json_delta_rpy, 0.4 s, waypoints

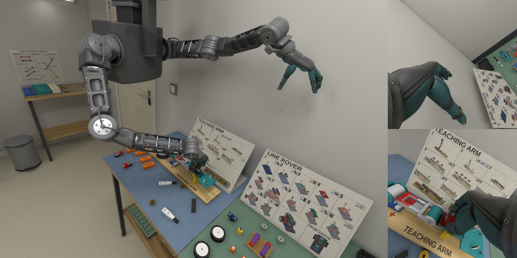R 462 -44 963, -13 3 -99, 23 97 0, 15, tips 16 33 124, 23 63 126, 6 62 124, -10 43 56. L 790 55 1453, 14 25 -96, -99 2 -14, 96, tips 15 12 123, 21 -106 124, 4 -106 125, -13 -107 122. Base. Camera 771 -719 1591, -40 78 -47, 86 50 10

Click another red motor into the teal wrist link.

{"right": {"position": {"x": 0.4, "y": -2.1, "z": 24.7}, "rotation": {"roll": -0.3, "pitch": 0.1, "yaw": 0.0}, "grip": 0.00, "thumb": {"thumb_x": 2.1, "thumb_y": 24.9, "thumb_z": -9.6}, "index": {"index_x": -1.3, "index_y": -13.9, "index_z": -4.4}, "middle": {"middle_x": -0.5, "middle_y": -13.2, "middle_z": -5.1}, "ring": {"ring_x": 0.0, "ring_y": -0.4, "ring_z": 0.0}}, "left": {"position": {"x": -0.1, "y": -0.5, "z": -0.8}, "thumb": {"thumb_x": 0.0, "thumb_y": -0.1, "thumb_z": 0.0}, "index": {"index_x": 0.0, "index_y": 0.1, "index_z": 0.0}, "middle": {"middle_x": 0.0, "middle_y": 0.1, "middle_z": 0.0}}}
